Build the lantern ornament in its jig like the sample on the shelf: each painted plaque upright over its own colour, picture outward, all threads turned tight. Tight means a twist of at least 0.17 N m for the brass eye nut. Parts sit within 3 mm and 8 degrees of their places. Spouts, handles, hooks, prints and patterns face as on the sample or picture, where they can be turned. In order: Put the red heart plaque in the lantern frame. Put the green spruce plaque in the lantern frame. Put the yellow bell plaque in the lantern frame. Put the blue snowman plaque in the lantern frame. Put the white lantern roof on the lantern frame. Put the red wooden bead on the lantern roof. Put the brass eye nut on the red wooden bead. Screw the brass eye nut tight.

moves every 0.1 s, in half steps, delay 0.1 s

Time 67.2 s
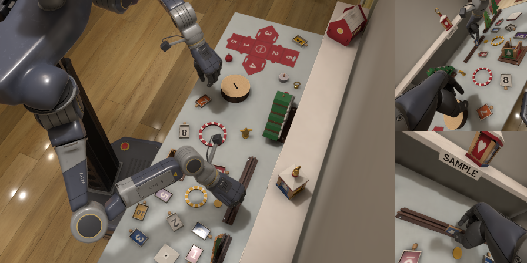C559 R515785360511598514586498448008t515531624i515562626m506544574r490540566l478539559e419738325 L495763454500600500434500575008t515470624i516437625m507456575r490459566l478461560e451729546

R500506500
R498502500
hold
hold
Rt500504500i500495500
Rt500505500
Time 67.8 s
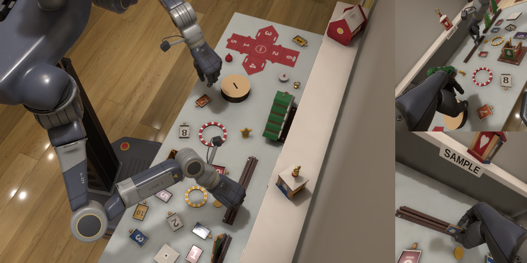C559 R515787360511598514586498448008t515531624i515562626m506544574r490540566l478539559e418739325 L495763454500600500434500575008t515470624i516437625m507456575r490459566l478461560e451729546

Ri501494500
Rt500504500i501494500
Rt500504500i501494500
Rt500504500i501494499
Rt499504500i500496499
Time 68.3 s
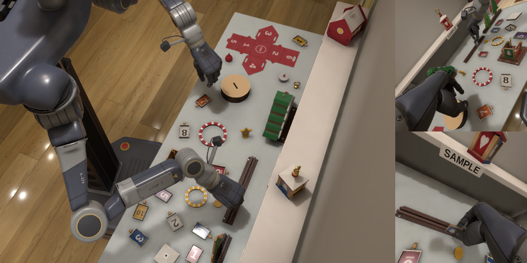C559 R515787360511598514586498448000t515537624i516554626m506544574r490540566l478539559e418739325 L495763454500600500434500575008t515470624i516437625m507456575r490459566l478461560e451729546

Rt500502499
Ri500497499m500500498r500500498l501500499
Ri501496499m500500497l501500498
Rr500500497
R498498500t500503499m500500498l500500498
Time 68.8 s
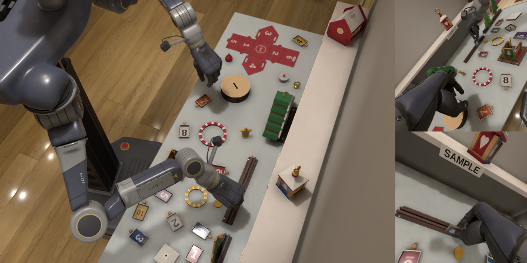C559 R515787360511598514586498448000t515537624i516553626m506544573r490540565l479539559e418739325 L495763454500600500434500575008t515470624i516437625m507456575r490459566l478461560e451729546

R498492500
R498484500
R492472504500492500500
R484460507500482500500
R471448512500466500500e476458465
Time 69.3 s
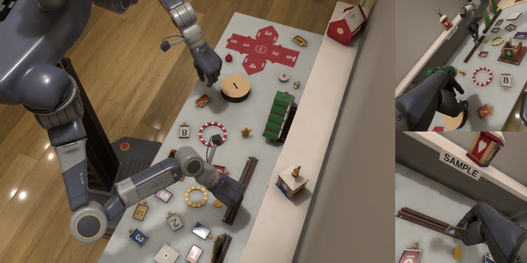C559 R514784361511598514587498450000t515537624i517552626m506544571r490540563l479539557e418738324 L495763454500600500434500575008t515470624i516437625m507456575r490459566l478461560e451729546

R459442519500450500500e465442456
R447446525502440500500e457434457
R440454534502434500500e456430461
R432462540502430500500
R429468546502430500500
